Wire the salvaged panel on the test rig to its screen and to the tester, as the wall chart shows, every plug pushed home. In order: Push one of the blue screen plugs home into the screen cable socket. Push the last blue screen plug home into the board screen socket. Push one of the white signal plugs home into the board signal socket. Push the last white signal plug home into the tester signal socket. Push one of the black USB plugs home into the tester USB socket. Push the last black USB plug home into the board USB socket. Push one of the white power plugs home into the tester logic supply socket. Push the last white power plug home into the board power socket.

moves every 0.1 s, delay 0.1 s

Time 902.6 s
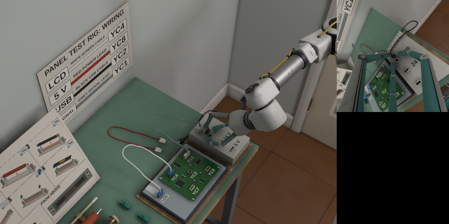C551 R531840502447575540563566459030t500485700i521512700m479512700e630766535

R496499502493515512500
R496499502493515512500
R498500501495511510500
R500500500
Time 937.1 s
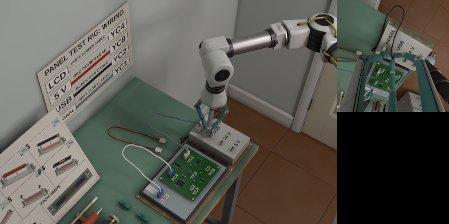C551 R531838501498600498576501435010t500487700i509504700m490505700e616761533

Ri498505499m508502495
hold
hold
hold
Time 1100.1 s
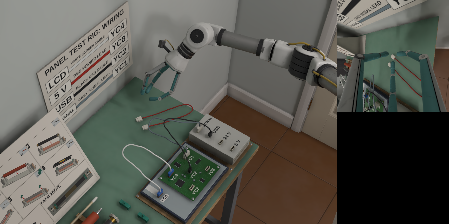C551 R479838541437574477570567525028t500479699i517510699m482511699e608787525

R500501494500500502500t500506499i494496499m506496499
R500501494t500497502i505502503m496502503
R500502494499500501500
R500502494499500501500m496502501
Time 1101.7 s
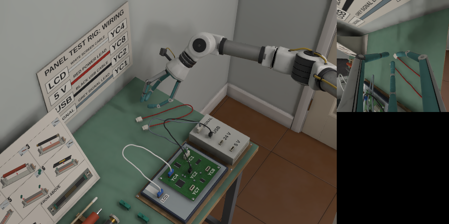C551 R477842536433570475566571524026t500481699i516509699m483509699e611791524

hold
hold
hold
hold
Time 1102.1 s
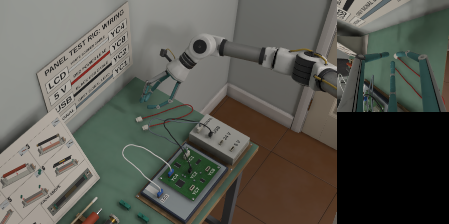C551 R477842536433570475565572524026t500481699i516509699m483509699e611792524

R501500495
R501502492
R501506488
R501508486500500501500
R500510484
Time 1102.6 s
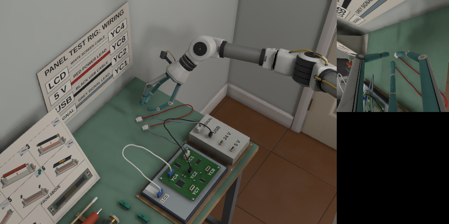C551 R477844533433570475565572524026t500481699i516509699m483509699e612793524

R500511483499500502500
R501511482
R501512482
R501510482500500501500e504505499
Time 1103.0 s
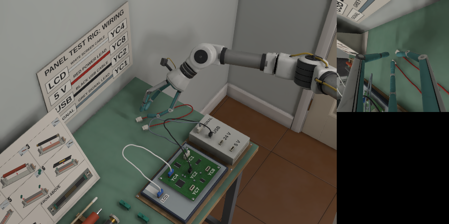C551 R477848528432568475564573524026t500481699i516509699m483509699e613796523

R501511482500500501500
R501511482
R501511483500500501500
R501510485500500501500
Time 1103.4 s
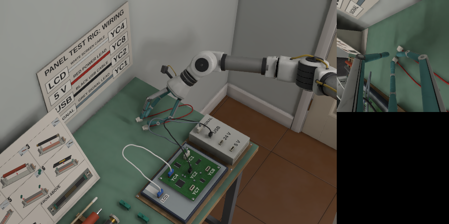C551 R477851523431568475563574524026t500481699i516509699m483509699e615797523

R500507487
R500504491
hold
hold
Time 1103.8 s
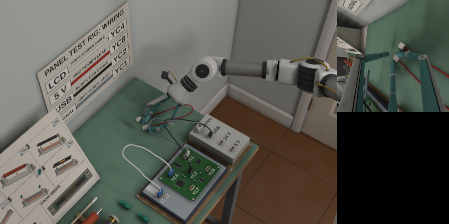C551 R477854520430567475563574523026t500481699i516509699m483509699e615798522

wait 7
R501500498
R501501498
R501503498500501500500
R501504498
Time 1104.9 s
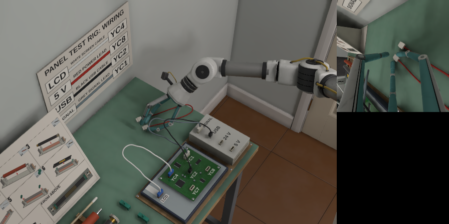C551 R477854520430567475563574523026t500481699i516509699m483509699e615799522

R501505499499501500500
R501504498
hold
R501500498
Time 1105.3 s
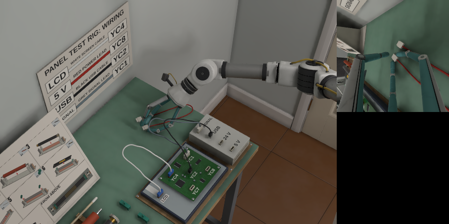C551 R477856520430567475563574522026t500481699i516509699m483509699e615800522

hold
hold
R501500499
Ri501501500
Ri501502500
hold
Rm500502501
Ri501503501
hold
Ri501503501
hold
R500501498i501504501m500503500
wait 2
R500502498m500503501
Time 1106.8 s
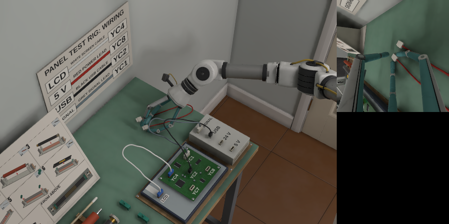C551 R477856520430567475563575522025t500481699i516509699m483509699e615800521

R500503498
hold
Ri501504501
hold
Ri502505502m500504501
hold
Rm500505501
Ri502506502
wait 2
R500503498
Rm500505500
R500503498500500500500i503507501
R501503498499500503500m500506500
R502504498498500507500m500506501
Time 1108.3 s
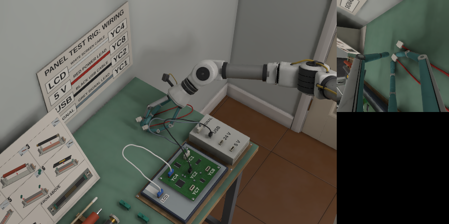C551 R477856520430566475563575522025t500481699i516509699m483509699e616800521

R503505499497500510500
R503505500496500511500i503507502
R503504500497500508500
hold
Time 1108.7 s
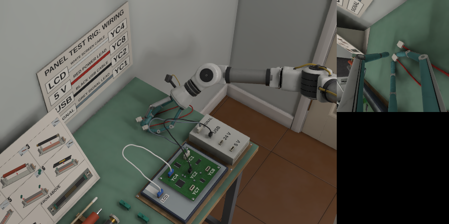C551 R477856520424558473555581519026t500481699i517510699m484510699e620806519

hold
R500503499500500501500
hold
Rm499505502
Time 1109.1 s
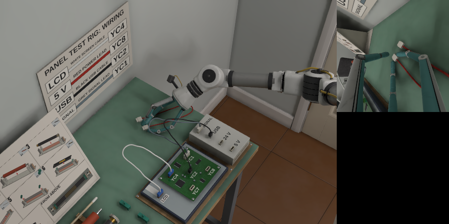C551 R477856520422556472553583519026t500481699i517510699m484510699e620807518

hold
Rt500502500i500503501m501502501
Rt500505500i496498500m505498500
Ri496498500m505497500
R500502498t500505500i496498500m506498500
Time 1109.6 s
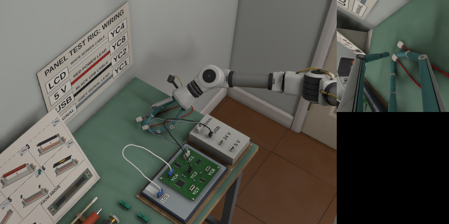C551 R478856520422556472553583519020t500484699i515507699m485507700e620807518

Rt500505500i500502500m501501500
Rt500505500
Rt500505500
Rt500505500
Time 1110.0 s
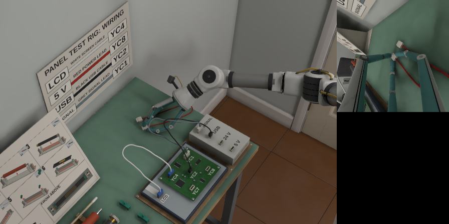C551 R477857520422556472553583519014t500490699i515506699m486505700e620807518

Rt500505500
Rt500505500
Rt500502499i495500499m506499498
Rt500505497i489497497m512495496
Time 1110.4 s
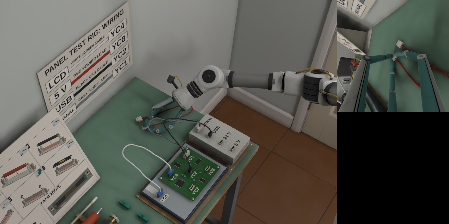C551 R477857520422556472553583519010t500497699i515506699m486505700e620807518

Rt500509495i483493494m518492493
Rt500510496i482493494m519492493
Rt500508497
Rt500507497
Ri482494493
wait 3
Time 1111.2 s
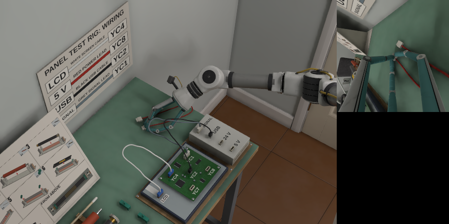C551 R477857520422556472553583519006t500499697i514504699m488504699e620807518

hold
hold
Rt500506498i481495494m519494493
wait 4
R500497498t500507497i479494492m521493491
R500496498t500508497i478494492m523493491
R500493498
R501492499
R501490499t500509496i478493492m521491491
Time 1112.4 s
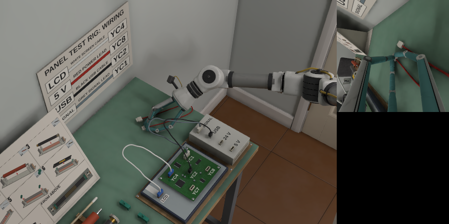C551 R477856520422556472553583519005t500504695i512502698m490503699e621806519

R501490499i481493493
hold
hold
hold
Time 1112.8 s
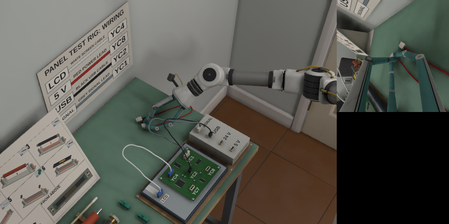C551 R478854520422556472553583519008t500509693i512500698m490499698e621805519

Rm520495492
hold
hold
Rt500502499i477493490m522498491
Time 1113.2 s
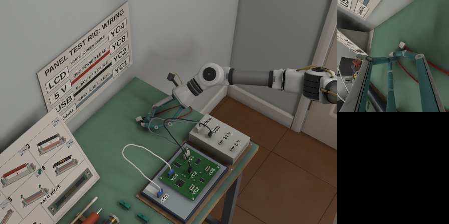C551 R478854520422556472553583519009t500510692i512503699m494492695e621805519

Rt500506497i472488486m524498490
Rt500508497i475488488m521495491
hold
Rm514501496
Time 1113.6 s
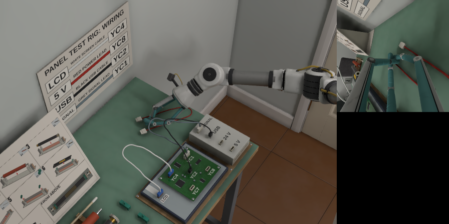C551 R478854520422556472553583519018t500520688i494496692m512485687e621805519

Ri485492493m511502498
Ri485492492
Rt500495504i490495496m505505501
Rt500484509i504503503m492513507
Rt500479511i510506506m486516510
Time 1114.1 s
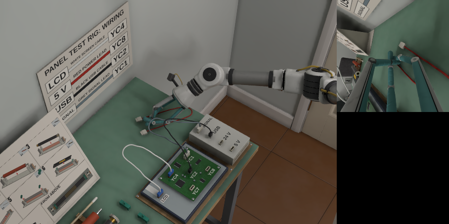C551 R478854520422556472553583519019t500520689i494496694m512485689e621805519

Rt500478510i511507505m485517509
Rm489515508
Ri507506503
Rt500486506i501504501m496512505
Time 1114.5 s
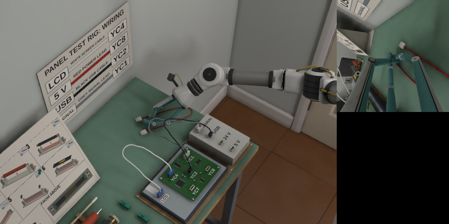C551 R478854520422556472553583519004t500509695i507500699m499492697e621805519

Rt500491504i495501499m503508501
Rm502508501
Rt500491504i496502499
Rm501509501
Rt500490504
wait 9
R501496499m499506501
R501495499t500485504i500505500m495509502
Rt500477504i506508500m488513502
R500496498t500473504i509510500m485515502
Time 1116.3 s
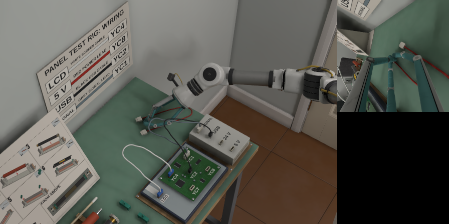C551 R478853520422556472553583519004t500506696i509501700m496491697e621805520

Rm492515501
Rm496507500
hold
hold
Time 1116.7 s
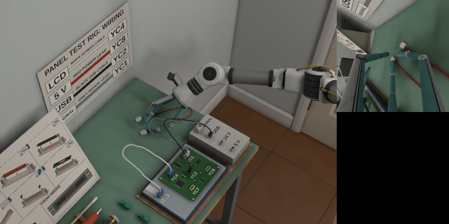C551 R477853520422556472553583519026t500481700i517510700m483509699e621805520

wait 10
R500499497501498499500
R498499494502496497500
R496499489503494495500
R494500486503492493500
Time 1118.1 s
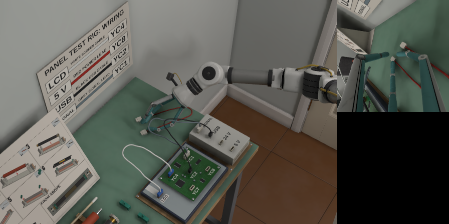C551 R477853519424558470554582521026t500481700i517510700m483510699e619804520

R494500485503492493500
R495500488503493494500
R497500492502495496500
hold
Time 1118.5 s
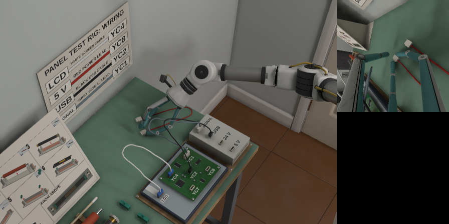C551 R476854515430564466557577528026t500481700i517510700m483510699e613801520

R500499497
hold
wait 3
R501500499
R501501499
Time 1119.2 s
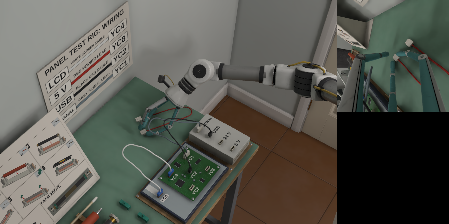C551 R476854515431564466557577529026t500481700i517510700m483510699e613801520

R501503498
R501503498
R500503498
R500502498
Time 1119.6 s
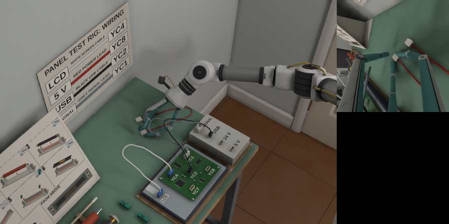C551 R476856514431564466557577529026t500481700i517510700m483510699e613802519

R500501499
R501500499
hold
hold
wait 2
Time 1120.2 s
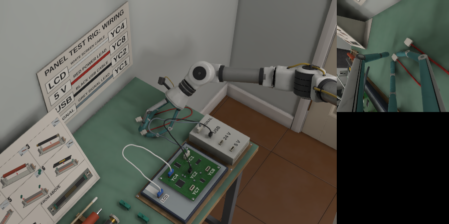C551 R476856515431564466557577529025t500481700i516509699m483509699e613802519

R500500499i500501500
hold
Ri500502500m500501501
hold
hold
R501500498
Rm500502500
R501501498i501503500m500503500
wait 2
Ri500503501m499504501
Ri500504501
hold
Ri500504501
Rm499504501
Rm498505501
hold
Ri500505501
R501502498t500503500i498502501m502501501
Rt500505500i496499500m504499500
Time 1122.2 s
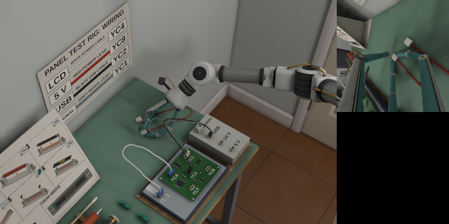C551 R476856515431564466557577528025t500481700i516509699m484509699e612802519

Rt500505500i496498500m505498500
Rt500505500i495498500m505498500
Rt500505500i500502500m501501500
Rt500505500
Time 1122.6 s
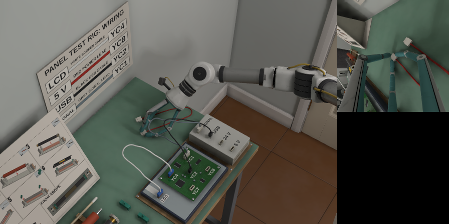C551 R476857514431564466557577529015t500488700i514506700m486505700e613802519

Rt500505500
Rt500505500
Rt500505500m500502500
Rt500501500i498502500m502501500
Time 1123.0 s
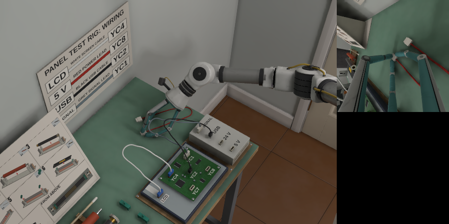C551 R476857514431564466557577529012t500495700i515506699m486506699e613802519

Rt500503498i493498498m508498498
Rt500504497i491497497m510497497
R500499499t500505498i490497498m510496497
Rm510497497
hold
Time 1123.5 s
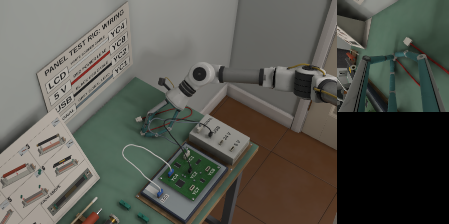C551 R476857514431564466557577529008t500498698i514505699m487504699e612802519

Ri491498497
hold
hold
hold
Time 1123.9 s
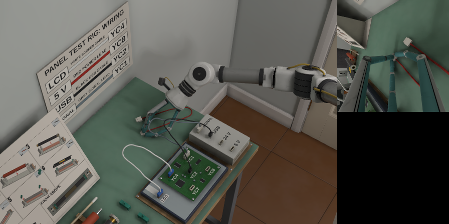C551 R476857514431564466557577529007t500498698i514505699m487505699e612802519

Ri490498497
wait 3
R501497499m511498497
R501495499
R501493499
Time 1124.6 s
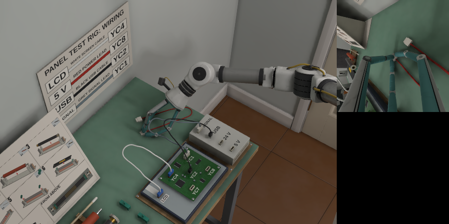C551 R476857515431564466557577529007t500498698i514505699m487505699e613802519

R500492498m510498497
R500491498
R500492498
R501493498
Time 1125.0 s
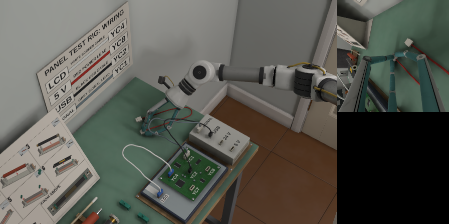C551 R476854515431564466557577529007t500498698i514505699m487505699e613801520

R501495498i490499497
hold
hold
Rt500501500i490498497
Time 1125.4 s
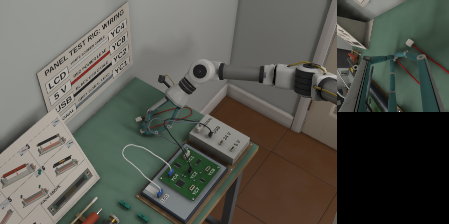C551 R476854514431564466557577529007t500499698i514506699m487505699e613801520

hold
hold
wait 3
Rm511499497
hold
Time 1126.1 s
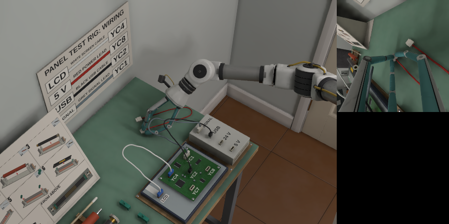C551 R476854514431564466557577529008t500498698i514506699m487505699e613801520

R501498500
R501498504
R502498509
R504498514500501500500
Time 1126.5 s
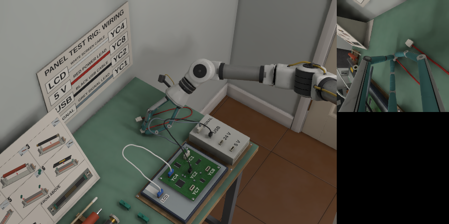C551 R476854516431564466557577529008t500499698i514506699m487506699e613801520

R505499518500502500500
R506499521
R506499522501503500500
R506499523
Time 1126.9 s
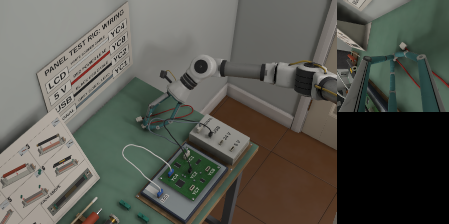C551 R477854522431564467558577528008t500499698i514506699m487506699e613800520

R506499523500503500500
R506499522
R505499520500502500500
R504498517501502500500
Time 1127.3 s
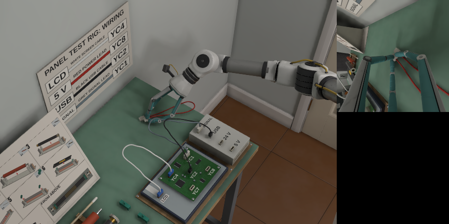C551 R479854529430564469559577526008t500499698i514506699m487506699e614800521

R503498512i489498497
R502498507
hold
hold
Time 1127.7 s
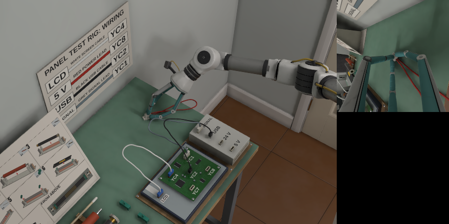C551 R480854533430564470559577526008t500499698i514506699m487506699e614799521

hold
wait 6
R498499497500496500500
R495500495500492500500
R494499495500492500500
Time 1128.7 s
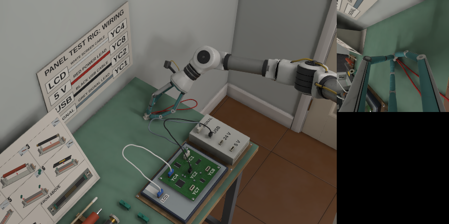C551 R479854533431564468558577527008t500499698i514506699m487506699e612799521

hold
hold
hold
hold
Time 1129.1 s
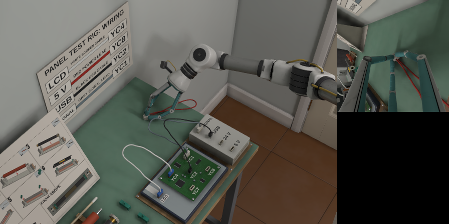C551 R478854532432564465557577530008t500499698i514506699m487506699e609799520

hold
R500499499
hold
R501500498
R501499498
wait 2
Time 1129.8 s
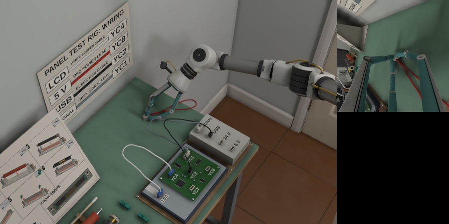C551 R478854532432564465557577530008t500498698i514506699m487506699e609799520

hold
Rt499500500
hold
R501499499
hold
hold
R500499498
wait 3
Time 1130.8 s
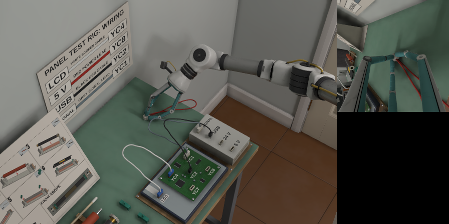C551 R478855532432564465557577530008t500498698i514506699m487505699e609799520

R501499499
hold
hold
R501500498
hold
R500500498
hold
Ri488498496
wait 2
Ri490499497m510499497
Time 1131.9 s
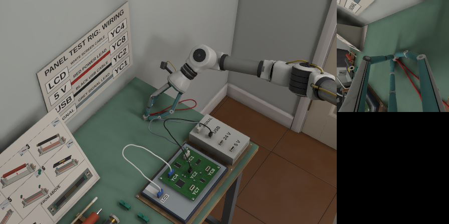C551 R478855532432564465557577530009t500497698i514505699m487505699e609799519

Rt500499500i491499498m509500498
Ri492500498m508500498
hold
Ri492500498
Ri493500498
Rm507500498
hold
hold
R501500498
R501501498
hold
hold
R501501499
hold
R501502499
Rm507501499
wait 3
R501502498
hold
hold
R501503499
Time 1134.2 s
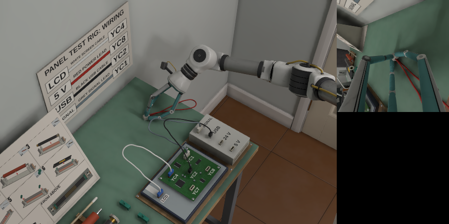C551 R478855532432564465557577530009t500496698i514504698m487504699e609800519

hold
Ri494501499
R501503498
hold
hold
R501504499
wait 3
R501505498
hold
R502505499
hold
hold
R501506499
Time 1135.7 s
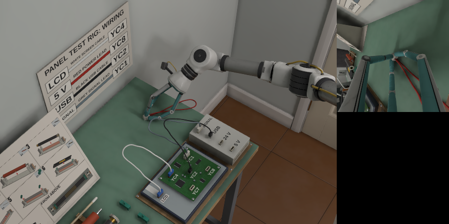C551 R479856532432564465556577530009t500495699i514504698m487503699e609800519

hold
Rt500503499i495502499
R502506498
hold
hold
hold
R501506499
R502507499
hold
hold
Ri496502500
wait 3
